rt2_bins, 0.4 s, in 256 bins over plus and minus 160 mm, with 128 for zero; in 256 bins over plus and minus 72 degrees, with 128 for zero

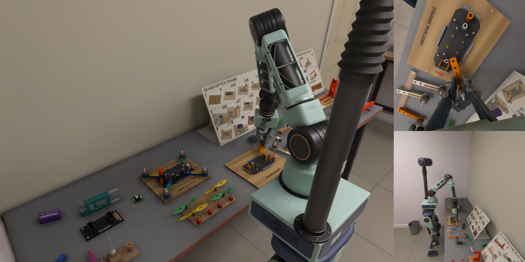R 398 -277 64, 12 -12 -99, 71 71 0, 15. Base. Camera -277 664 833, 66 -54 -53, -64 -77 -1

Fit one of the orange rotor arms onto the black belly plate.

0 128 128 124 128 128 128 237 128 128 128
